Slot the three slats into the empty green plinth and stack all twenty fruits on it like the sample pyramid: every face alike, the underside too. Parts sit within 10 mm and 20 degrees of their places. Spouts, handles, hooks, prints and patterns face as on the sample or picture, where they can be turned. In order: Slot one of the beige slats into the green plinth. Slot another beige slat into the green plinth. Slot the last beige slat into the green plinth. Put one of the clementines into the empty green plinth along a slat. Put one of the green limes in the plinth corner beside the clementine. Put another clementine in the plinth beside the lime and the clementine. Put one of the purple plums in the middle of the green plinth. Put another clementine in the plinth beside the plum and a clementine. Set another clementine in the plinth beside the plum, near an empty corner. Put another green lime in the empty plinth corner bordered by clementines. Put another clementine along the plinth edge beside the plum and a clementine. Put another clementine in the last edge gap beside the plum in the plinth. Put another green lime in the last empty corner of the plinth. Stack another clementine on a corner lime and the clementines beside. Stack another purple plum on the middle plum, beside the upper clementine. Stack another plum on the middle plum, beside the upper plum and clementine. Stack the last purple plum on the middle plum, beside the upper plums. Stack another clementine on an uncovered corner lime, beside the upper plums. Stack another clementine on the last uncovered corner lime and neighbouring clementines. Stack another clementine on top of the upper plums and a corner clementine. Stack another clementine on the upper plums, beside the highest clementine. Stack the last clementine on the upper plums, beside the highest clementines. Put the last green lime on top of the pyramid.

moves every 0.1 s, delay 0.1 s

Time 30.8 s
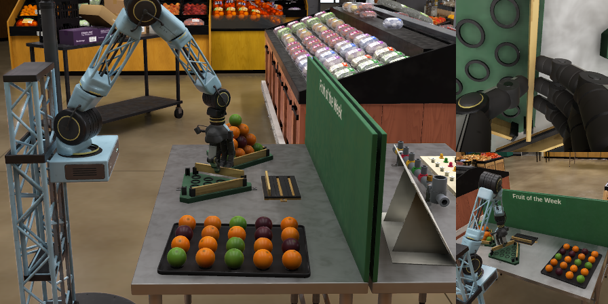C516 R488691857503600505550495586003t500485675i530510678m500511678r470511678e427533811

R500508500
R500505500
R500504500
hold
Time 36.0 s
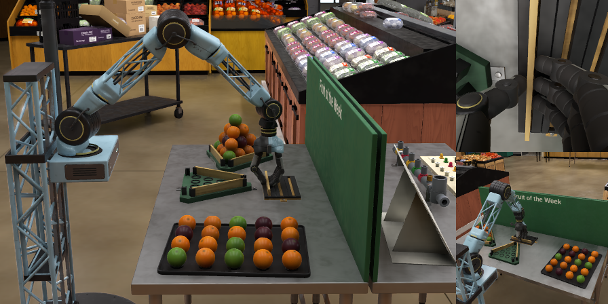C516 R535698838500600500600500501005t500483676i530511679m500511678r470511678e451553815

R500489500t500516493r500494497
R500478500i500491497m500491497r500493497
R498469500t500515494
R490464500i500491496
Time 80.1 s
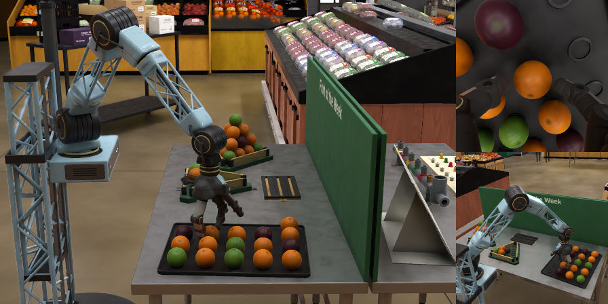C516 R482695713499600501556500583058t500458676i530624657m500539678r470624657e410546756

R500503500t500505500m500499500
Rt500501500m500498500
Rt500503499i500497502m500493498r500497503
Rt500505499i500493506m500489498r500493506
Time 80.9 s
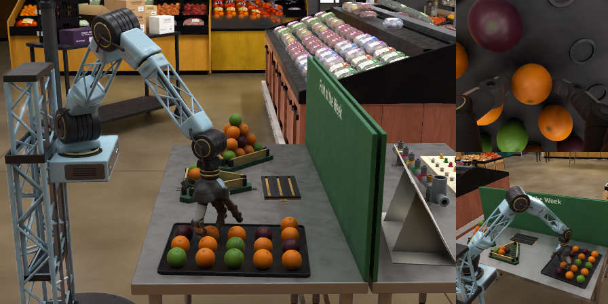C516 R482698713499600500556500583051t500461676i530617663m500536678r470617663e411547756

R500482504i500492505r500492505
R500475511i500492505r500492505
R501473526500499499500i500492505r500493504
R502478540501497499500i500492504r500492504
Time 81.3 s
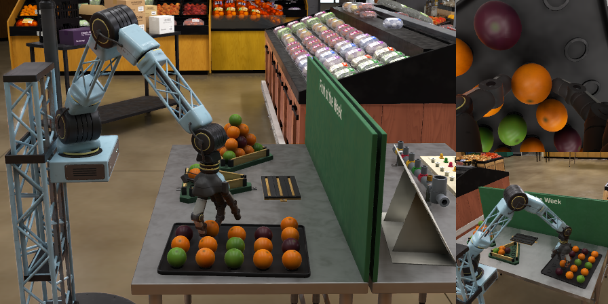C516 R482690716500600500556500583051t500461676i530606671m500536678r470606671e408542761

R502485551502493499500
R502490555504490499500i500496502r500494503
R502494557505487498500i500495502r500494503
R502496557506486498500
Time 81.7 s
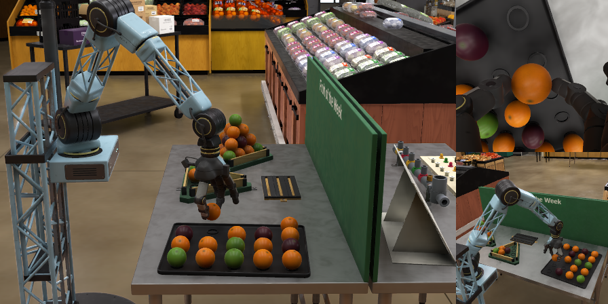C516 R484685736501600503546496588051t500461676i530599675m500536678r470599674e405535769

R502497558506485498500
R502498558506485498500
R502497557506485499500
R502497557506485499500
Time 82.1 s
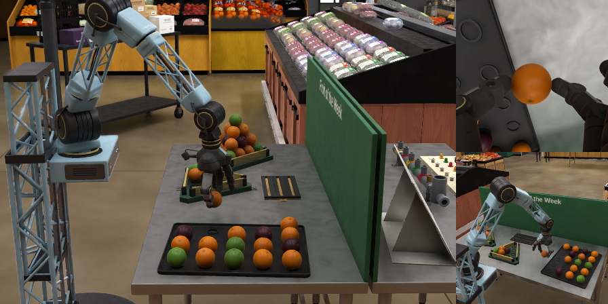C516 R485684757503599510529490595051t500461676i530595676m500536678r470595676e403533773

R503497557506485499500
R503498557506485499500
R503497557506485500500
R503497557507485500500
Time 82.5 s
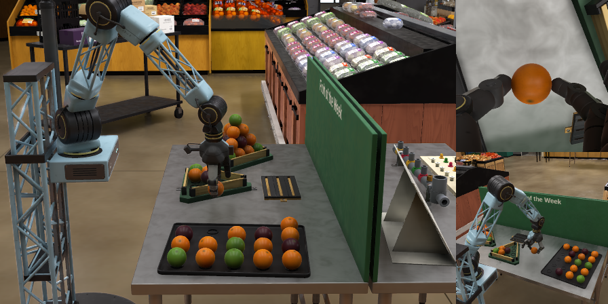C516 R486682783501598518506482598051t500461676i530595676m500536678r470595676e404532776

R503497557507485500500
R502498557507485501500
R502498558506485501500
R503497558506485501500
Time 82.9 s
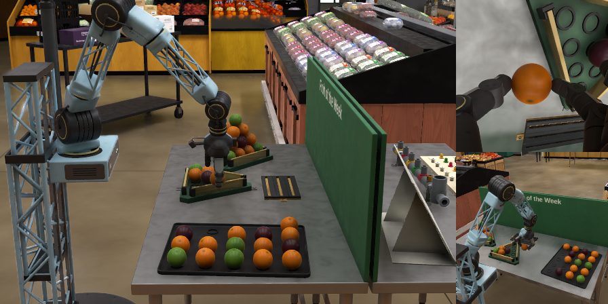C516 R487681806496596526486474595051t500461676i530595676m500536678r470595676e409534777

R502497558506486501500
R503499557505487502500
R503502554504491501500
R502506551502495501500
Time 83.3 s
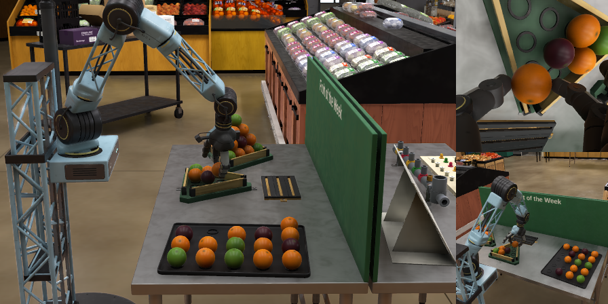C516 R489681829489594531468467589051t500461676i530595676m500536678r470595676e418537780

R501513540501498500500
R501520529
R501524514
R500522504
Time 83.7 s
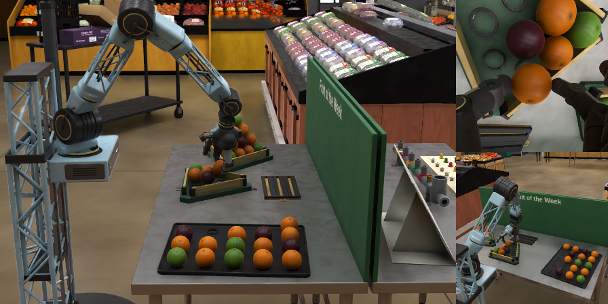C516 R489686843487594531466466588051t500461676i530595676m500536678r470595676e425540783

R500516500
R500509500
R500504500
hold
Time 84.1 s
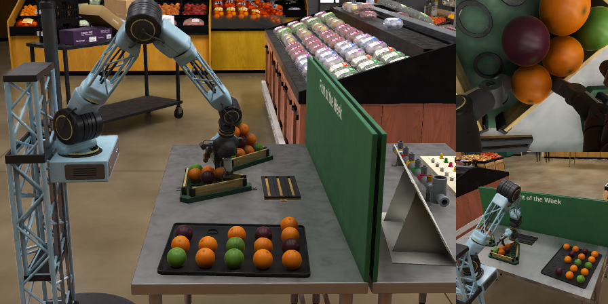C516 R490693845487594532466466588051t500461676i530595676m500536678r470595676e430544782

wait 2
Rt500503499m500496499
R500498500t500501500m500499500
Rt500499500m500501500
R500498500t500499500
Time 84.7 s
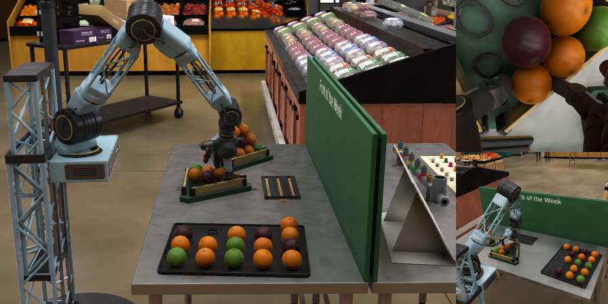C516 R490693845488594532466466588053t500460676i530595676m500537678r470595676e430543782

R500496499t500499500m500501500
R501491497t500499500m500501500
R503482493t500495500i500502499m500505500r500502499
R506476488t500493500i500515492m500507500r500515492
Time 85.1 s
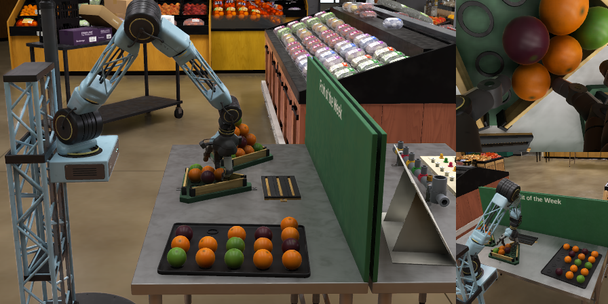C516 R490689843488594532466466588056t500459676i530595676m500538678r470595676e427542782

R512475476500501500500t500494500i500517491r500517491
R517480464499503500500t500497500i500516490r500516490
R522487454498507500500i500515489r500514490
R524493450497511499500i500513490r500512490
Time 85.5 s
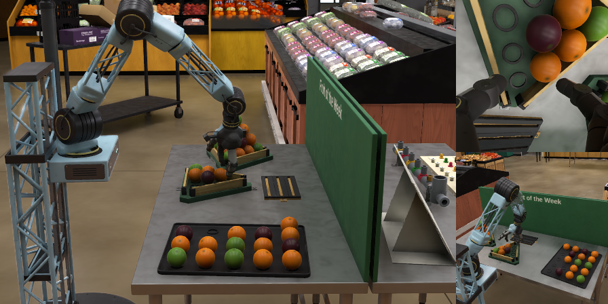C516 R495681833489594531468467589067t500454676i530612667m500544678r470612667e423540780

R525498449495514499500i500509493r500510492
R525500449494515499500i500505496r500506495
R525501450494515499500i500503498
R526501450494515499500
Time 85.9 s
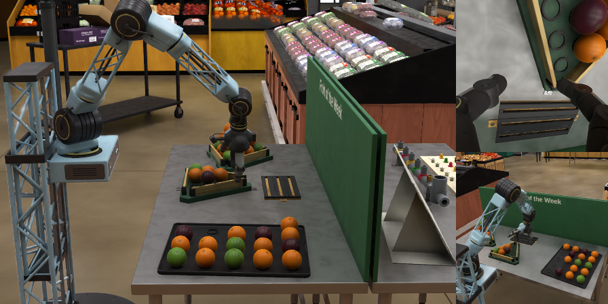C516 R506681810496596526488473596067t500454676i530624657m500544678r470624657e421540776

R526501449494516499500
R526501450493516499500
R525502449493515500500
R525502449493515500500
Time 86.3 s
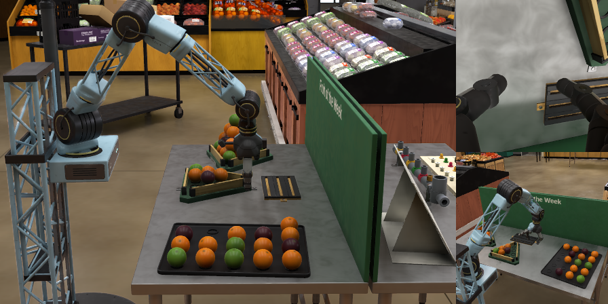C516 R516681789501598519509481598067t500454676i530625657m500544678r470625657e424542775

R526502449494516500500
R526501450494516501500
R526502450494515501500
R527502450493515501500
